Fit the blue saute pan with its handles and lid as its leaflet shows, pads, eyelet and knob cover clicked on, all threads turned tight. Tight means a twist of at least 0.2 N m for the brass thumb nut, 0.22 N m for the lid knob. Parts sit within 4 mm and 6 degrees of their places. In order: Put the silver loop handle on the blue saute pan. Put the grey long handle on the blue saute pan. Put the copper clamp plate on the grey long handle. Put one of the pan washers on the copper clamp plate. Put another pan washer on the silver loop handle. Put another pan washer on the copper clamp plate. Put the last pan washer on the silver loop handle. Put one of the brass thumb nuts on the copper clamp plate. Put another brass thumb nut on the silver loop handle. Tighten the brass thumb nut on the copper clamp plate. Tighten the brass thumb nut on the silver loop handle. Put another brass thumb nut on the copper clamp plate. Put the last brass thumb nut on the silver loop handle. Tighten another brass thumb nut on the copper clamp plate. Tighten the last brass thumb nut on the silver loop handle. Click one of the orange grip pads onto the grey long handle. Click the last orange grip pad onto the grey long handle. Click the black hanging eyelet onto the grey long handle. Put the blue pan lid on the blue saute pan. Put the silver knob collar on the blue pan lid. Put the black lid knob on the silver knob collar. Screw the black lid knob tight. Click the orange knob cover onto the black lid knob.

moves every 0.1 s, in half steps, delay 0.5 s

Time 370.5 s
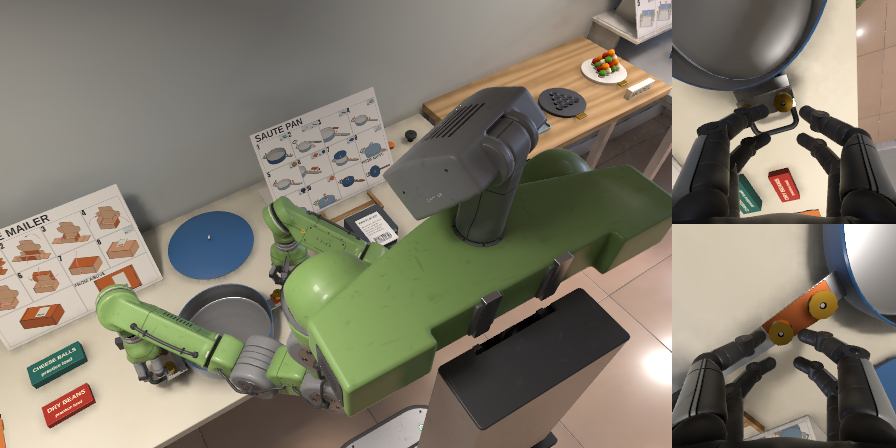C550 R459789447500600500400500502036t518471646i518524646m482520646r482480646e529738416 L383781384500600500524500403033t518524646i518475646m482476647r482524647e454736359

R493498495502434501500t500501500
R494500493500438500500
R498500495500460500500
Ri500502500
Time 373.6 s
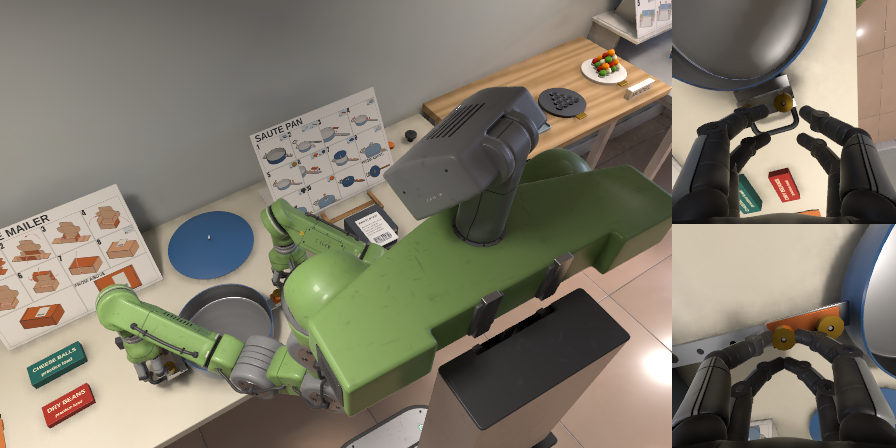C550 R459789446500600500405500469019t517482646i518518646m482505646r482495645e529738415 L383781384500600500524500403033t518524646i518475646m482476647r482524647e454736359

Rm500460468
hold
Rt500520491i500469485m500471482r500529482
Rt500505499i500492498m500492497r500508497
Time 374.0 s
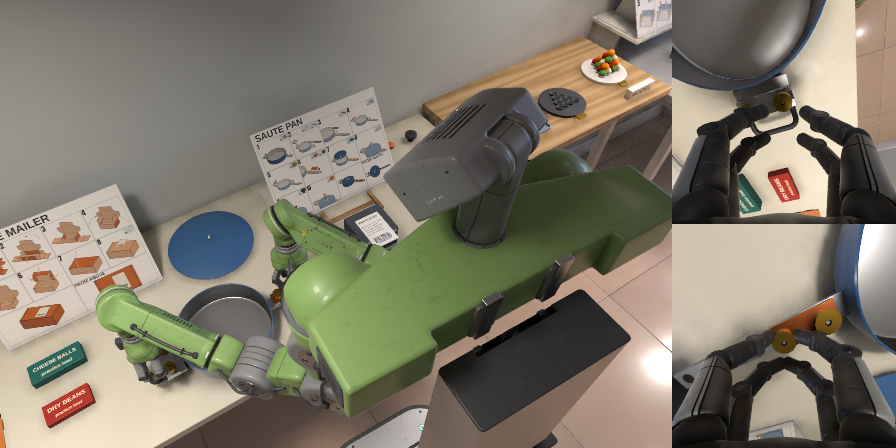C550 R459789445500600500401500487016t518484646i518517646m482504646r482495645e529739415 L383781384500600500524500403033t518524646i518475646m482476647r482524647e454736359

Rt500499500i500501500m500501500r500499500
Rt500499500r500499500
Rt500499499i500501499m500501499r500499499
Rt500498499i500501499m500501499r500499499
Rt500493500i500505500m500509500r500491500
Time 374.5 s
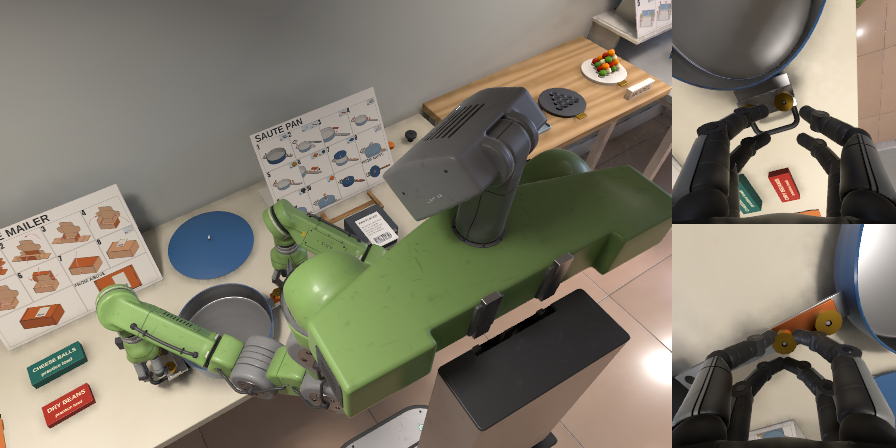C550 R459789445500600500401500487015t518485645i518517646m482504645r482495645e530739415 L383781384500600500524500403033t518524646i518475646m482476647r482524647e454736359

Rt500490501i500508500m500516501r500485501
Rt500493501i500508500r500486501
Rt500498501i500503501
R501500498500494500500t500502500i500498500m500504500r500496500
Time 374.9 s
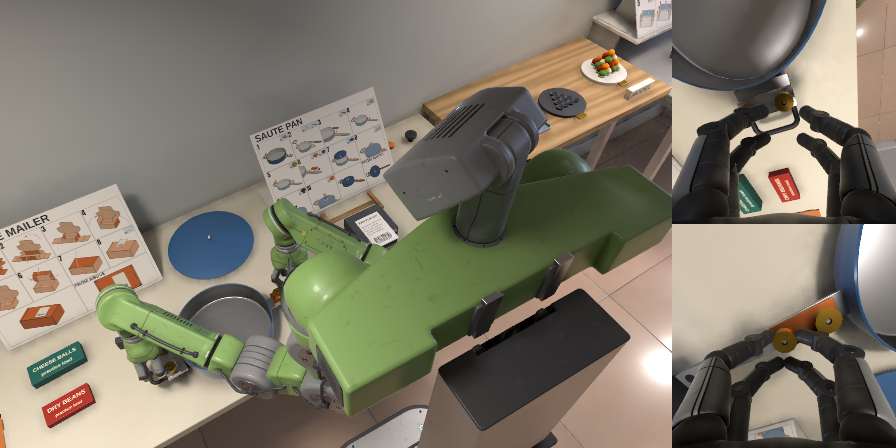C550 R459789446500600500401500487021t518482646i518520646m482507646r482492646e529739415 L383781384500600500524500403033t518524646i518475646m482476647r482524647e454736359

R497498501500474500500t500503500i500496500m500502500r500498500
R495498502500456500500
R496498500500448500500i500498500
R495500496500446500500i500499500
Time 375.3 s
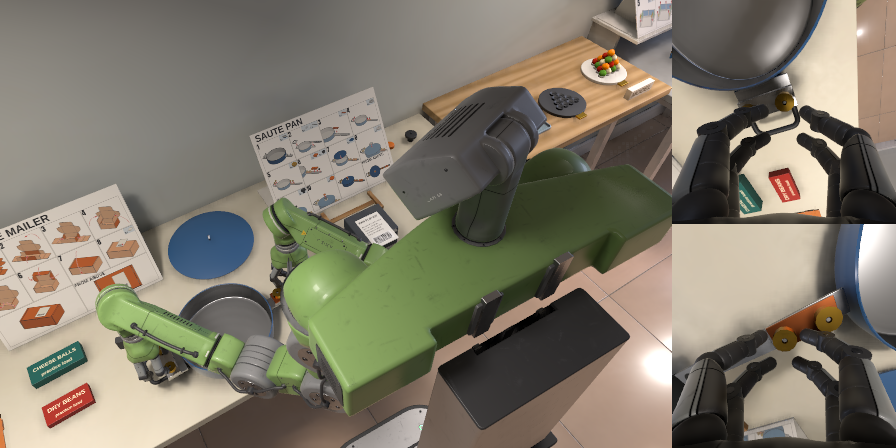C550 R459789446500600500401500487037t518474646i518527646m482519647r482481646e529739415 L383781384500600500524500403033t518524646i518475646m482476647r482524647e454736359

R496500494500448500500
R497498492500454500500i500501501
R500498496500472500500
Ri500503501
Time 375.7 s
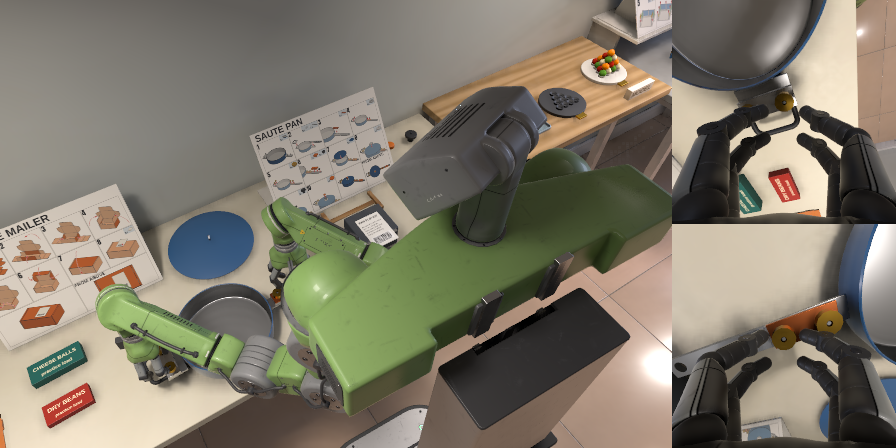C550 R458789447500600500404500471032t518476646i518524646m482523647r482477646e529738416 L383781384500600500524500403033t518524646i518475646m482476647r482524647e454736359

hold
Ri500503501
Rt500503500i500497500m500496500r500504500
R502500501t500505500i500495500m500495500r500505500
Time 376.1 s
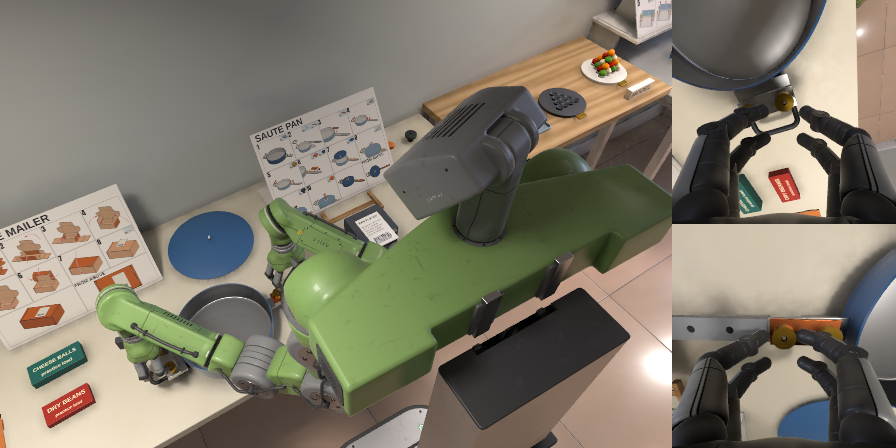C550 R457789446500600500422500438029t518476646i518522646m482524647r482476647e527737415 L383781384500600500524500403033t518524646i518475646m482476647r482524647e455736359

R499500502m500495500
Rt500504500i500498500m500495500r500505500
Rt500499500i500501500m500495500r500505500
Rm500495500r500505500
Rm500495500r500505500
